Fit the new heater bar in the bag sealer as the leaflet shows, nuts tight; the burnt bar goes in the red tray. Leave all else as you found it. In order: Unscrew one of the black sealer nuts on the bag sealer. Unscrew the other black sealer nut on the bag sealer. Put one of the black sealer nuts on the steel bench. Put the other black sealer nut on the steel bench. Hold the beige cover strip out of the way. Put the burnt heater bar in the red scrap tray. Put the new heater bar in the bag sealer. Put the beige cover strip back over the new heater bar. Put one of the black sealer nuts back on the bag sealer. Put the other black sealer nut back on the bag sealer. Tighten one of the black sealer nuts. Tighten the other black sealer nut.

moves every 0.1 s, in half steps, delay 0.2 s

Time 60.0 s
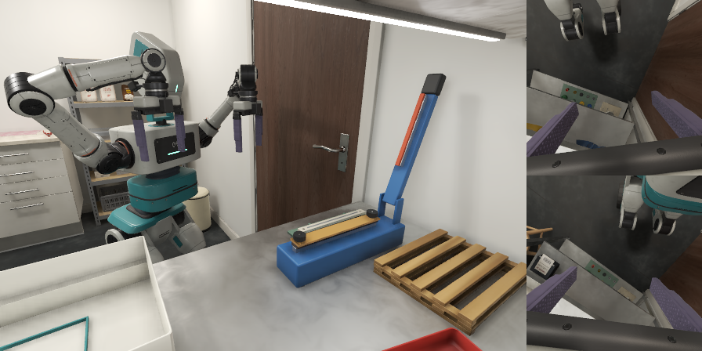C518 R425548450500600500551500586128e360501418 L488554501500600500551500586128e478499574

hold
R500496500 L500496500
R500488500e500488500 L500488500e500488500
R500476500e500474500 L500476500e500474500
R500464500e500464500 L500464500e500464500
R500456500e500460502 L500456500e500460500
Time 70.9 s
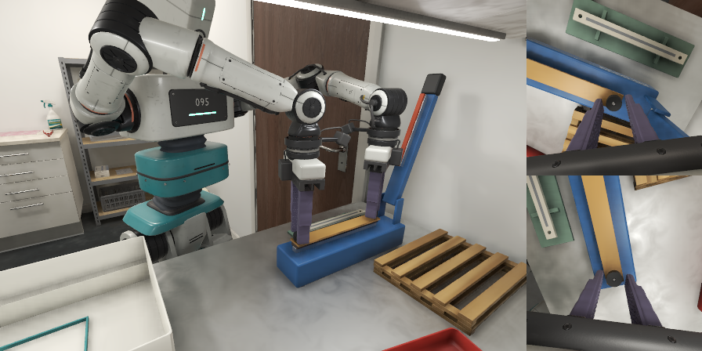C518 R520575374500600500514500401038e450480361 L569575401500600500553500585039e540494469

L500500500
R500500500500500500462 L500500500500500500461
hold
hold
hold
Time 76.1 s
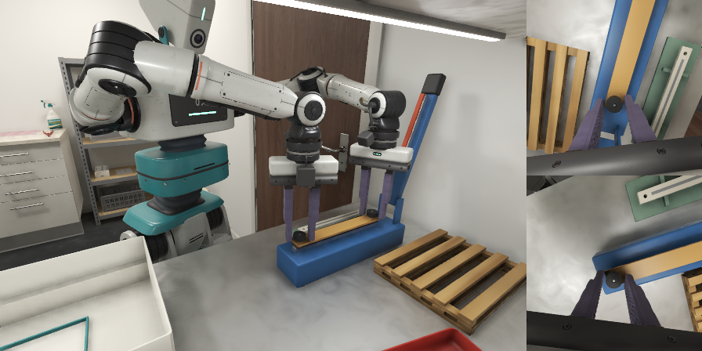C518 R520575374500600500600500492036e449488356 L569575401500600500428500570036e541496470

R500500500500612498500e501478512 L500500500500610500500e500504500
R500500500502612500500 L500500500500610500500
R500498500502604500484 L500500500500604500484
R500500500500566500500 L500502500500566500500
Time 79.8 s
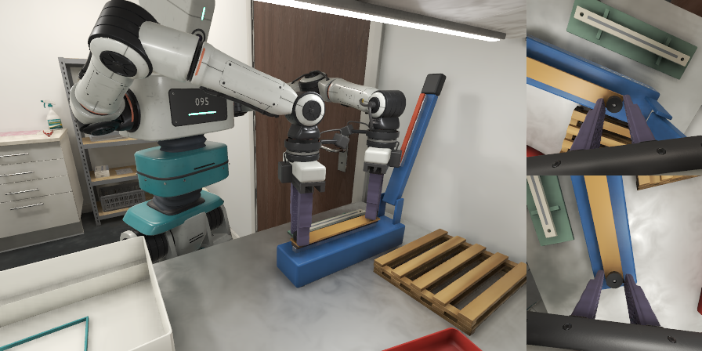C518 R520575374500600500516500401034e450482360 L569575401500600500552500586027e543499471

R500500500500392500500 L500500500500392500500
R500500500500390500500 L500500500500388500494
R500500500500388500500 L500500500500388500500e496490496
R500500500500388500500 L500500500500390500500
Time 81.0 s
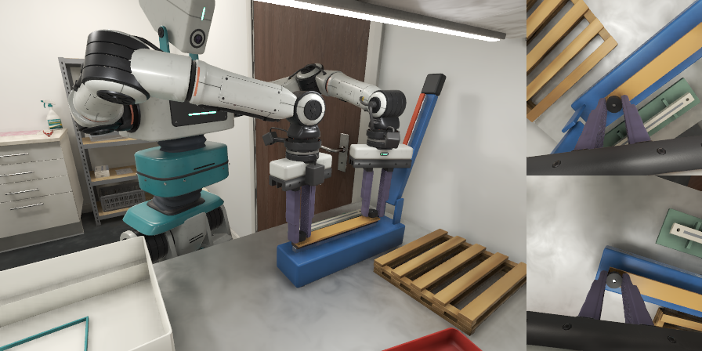C518 R519575374500600500579500562025e449492354 L569575401500600500400500504035e540493469

R500500500500608500500 L500500500500608500500
R500500500500612500500 L500500502500612500500
R500500500500612500500 L500500500500612500500
R500500500500610500500 L500502500500612500500
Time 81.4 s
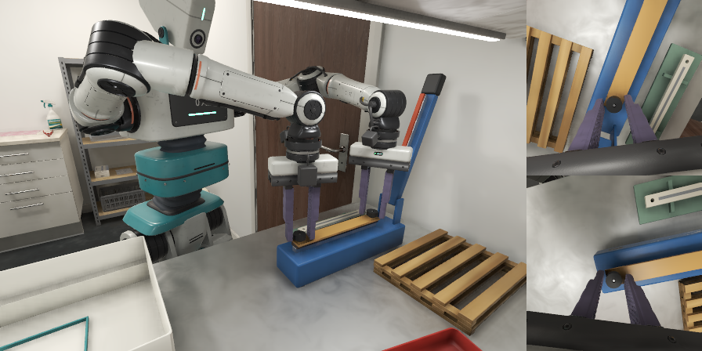C518 R520575374500600500600500503036e449489355 L569575401500600500422500562036e541495469

R500500500500610500500e503480512 L500502500500610500500
R500500500502612500500 L500500500500610500500
R500498500500612498500 L502498500500610498500e502504500
R500500500500604500484 L500500500500604498484
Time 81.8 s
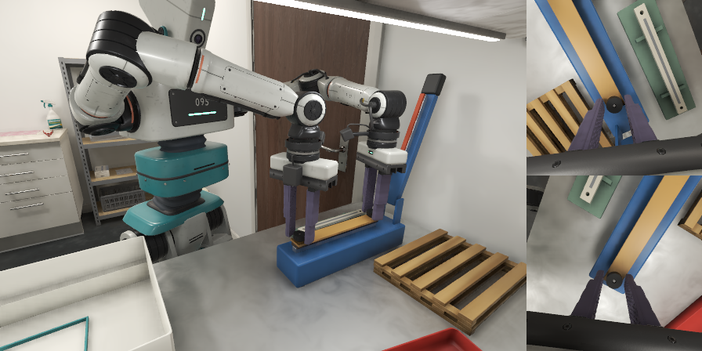C518 R520575374500600500561500421036e450484358 L569575401500600500504500600036e542498470

R500500500500566500500 L500500500500568500500
R500500500500518500500 L500502500500520500500
R500500500500458500500 L500500500500460500500
R500500500500412500500e497512490 L500500500502412500500
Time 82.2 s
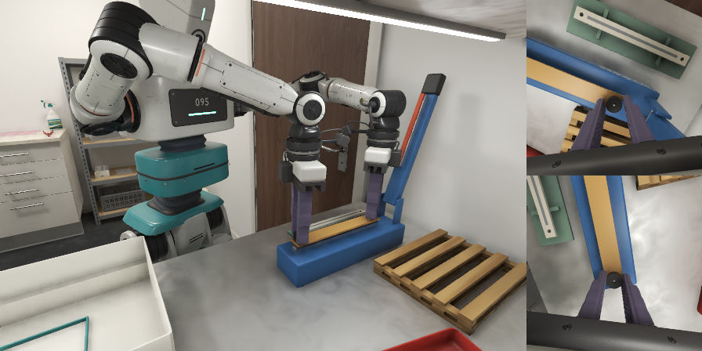C518 R520575374500600500515500401026e450482360 L569575401500600499552501585027e543499471

R500500500500392500494 L500500500502390500500
R500500500500388500500 L500500500500388500500e495488494
R500500500500390500500 L500500500500388500500
R500500500500390500500 L500500500500388500500
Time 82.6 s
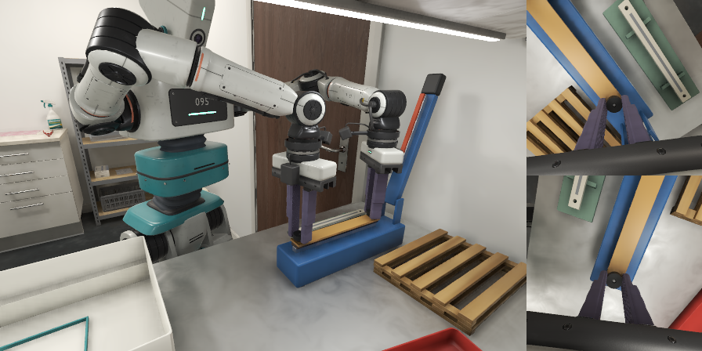C518 R520575374500600500578500438025e450486357 L569575401500600500480500598026e542497470

R500500500500388500500e497512492 L500500500500390500500
R500500500500388500500 L500500500500390500500
R500500500500390500500 L500500500500388500500
R500500500500396500511 L500500498500396500510e493490495
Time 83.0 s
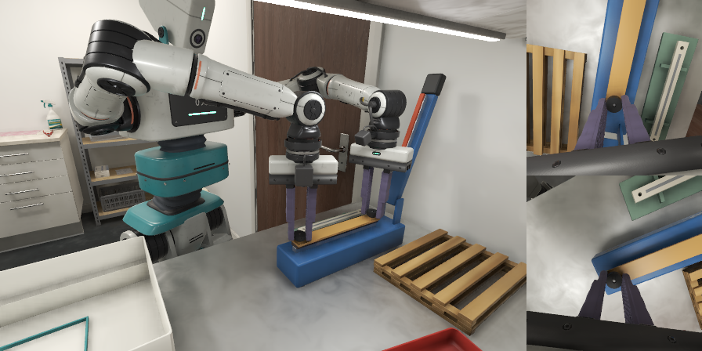C518 R519575374500600500600500506025e449489356 L569575401500600500420500560026e541496470

R502500500500432500500 L500500498500434500500
R502500500500482500500 L500500500500482500500
R502500500500540500500 L500500500500540500500
R500500500500588500500e503482508 L500500500500588500500
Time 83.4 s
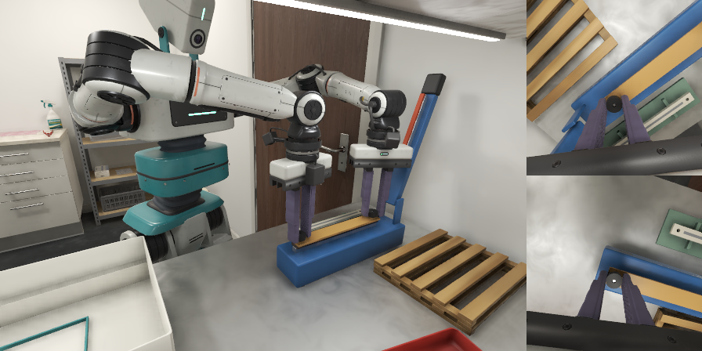C518 R520575374500600500579499562036e449492354 L569575401500600500400500504026e540494469

R500500500500608500500 L500500500500608500500
R498500500500610500500 L500500500500610500500
R498500500500612500500 L500500500500610500500
R500500500500612500500e503480512 L500502500500612500500
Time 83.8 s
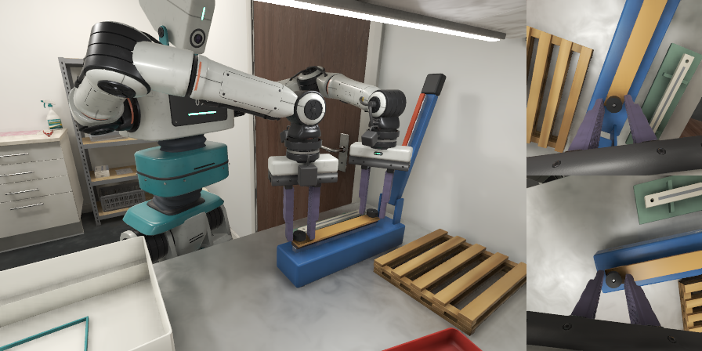C518 R520575374500600500600500493036e449488355 L569575401500600500428500570036e541496470

R500500500500612500500 L500500500500612500500
R500500500500610500500 L500500500500612500500e500502500
R500498500502610500500 L500500500500610500500
R500500500502604498484 L500500500500604500484
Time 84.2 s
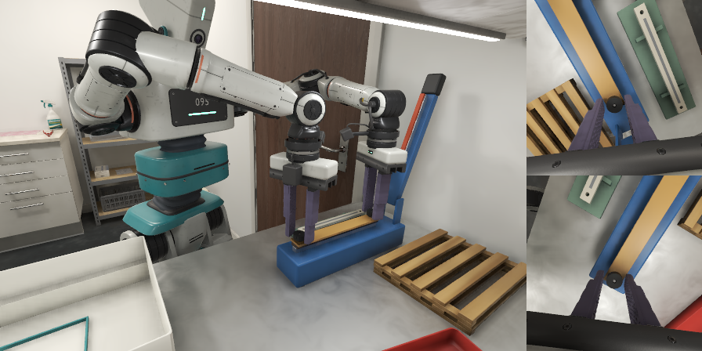C518 R519575374500600499569500427036e450485357 L569575401500600500494500600036e542497470

R500500500500568500500e503484512 L500500502500566500500
R500500500500518500500 L500500502500518500500
R500498500500458500500 L500500500500460500500
R500498500500412500500 L500500498502414500500
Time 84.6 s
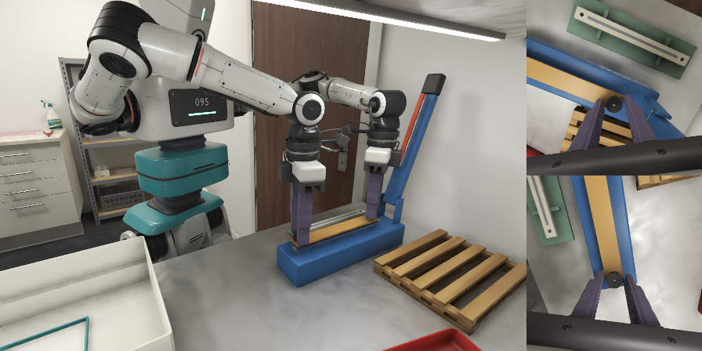C518 R519575374500600500515500401035e450482359 L569575401500600499551501586036e543498471

R500498500500392500500 L502500500502392500500
R500498500500390500494 L502500500500388500500
R500498500500390500500e497514492 L502500500500388500500e496486496
R500498500500388500500 L500500500500388500500
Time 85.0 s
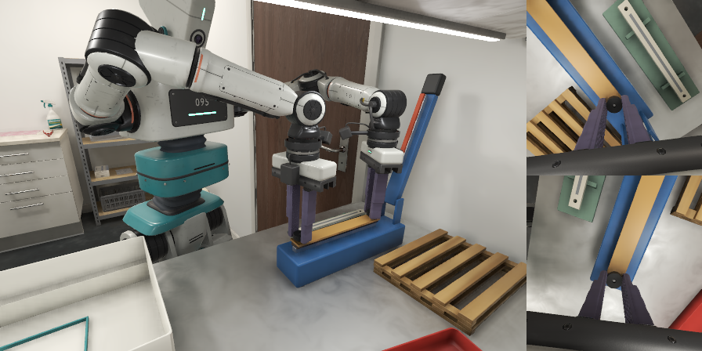C518 R520575374500600500571500430026e450485357 L569575401500600500491500600026e542498470

R500498500500388500500 L500500500500388500500
R500498500498388500500 L500500500500388500500
R500498500498390500500e497510494 L500500500500390500500
R500498500500398500500 L500500500500398500500
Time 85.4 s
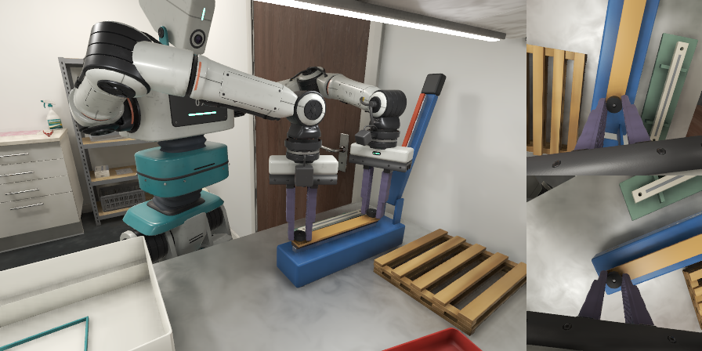C518 R519575374500600500600500506025e449489355 L569575401500600500420500559026e541495470

R500498500500434500500 L500500500500436500500
L500500500500476500500
hold
hold
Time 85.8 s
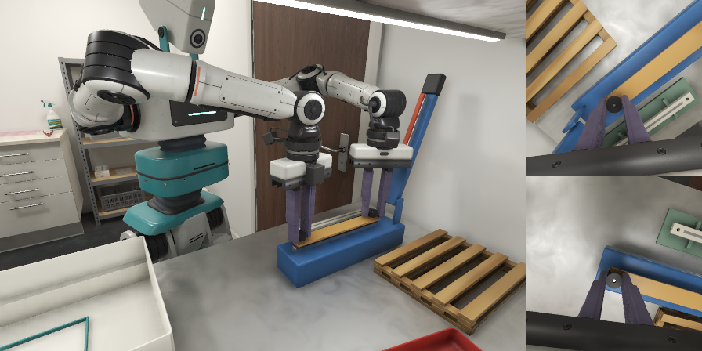C518 R519575374500600500579500561025e449492354 L569575401500600499400500504026e541494469

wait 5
R500496500500498500511 L500500500500498500510
R500496500500504500500 L500500500500504500500
R500496500500544500500 L500500500500544500500
R500496500500586500500e503484508 L500500500500588500500
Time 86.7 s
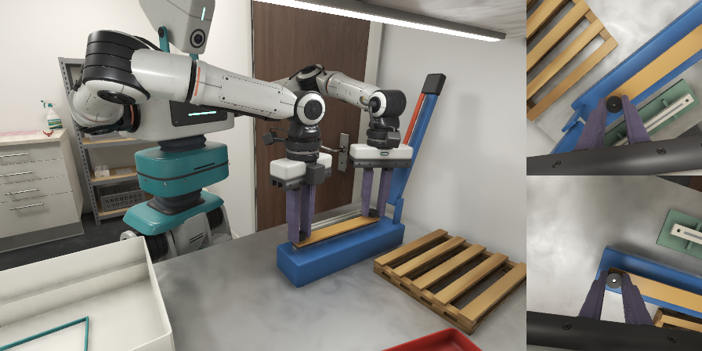C518 R519575374500600500579500562025e449492354 L569575401500600499400500503026e541494469

R500502500500606500500 L500500500500606500500
R500500500500610500500 L500500500500610500500
R500500500502612500500e501482508 L500500500500612498500e502502500
R500500500500612500500 L500500500500612498500
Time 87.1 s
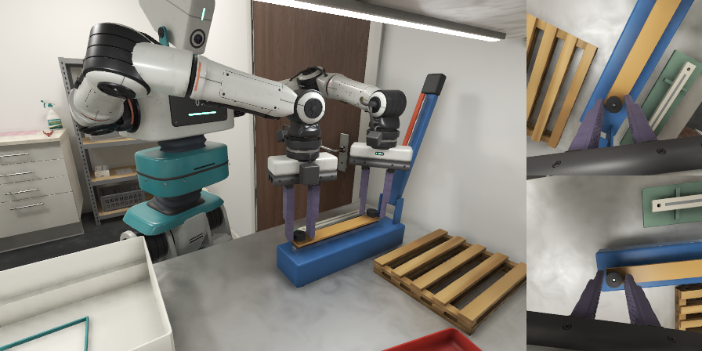C518 R520575374500600499599500514036e449489355 L569575401500600499415500553036e541496470

R500500500500612500500 L500500500500612500500
R500500500500610500500 L500502502502610500500
R500500500500610500500e501480512 L502500500500610500500
R500500500500604498484 L500498500500604500484
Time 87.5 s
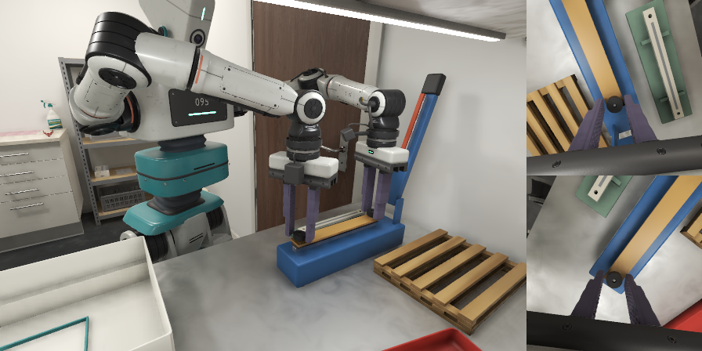C518 R520575374500600500576500435036e450486357 L569575401500600499484501599036e542497470

R500500500500566498500 L500500502500566500500
R500500500500518500500 L498500500500518500500
R498500500500460500500 L500500498500460500500
R500500500500414500500e497512490 L500500498500414500500
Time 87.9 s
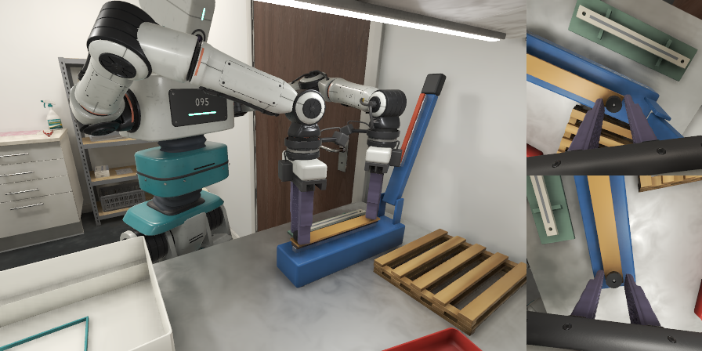C518 R520575374501600500516500401027e450482359 L569575401500600500551501586036e543499471

R500500500500392500500 L500500500500392500500
R500500500500388500494 L500500500500388500500e495488494
R500500500500388500500 L500500500500388500500
R500500500498390500500 L500500500500390500500
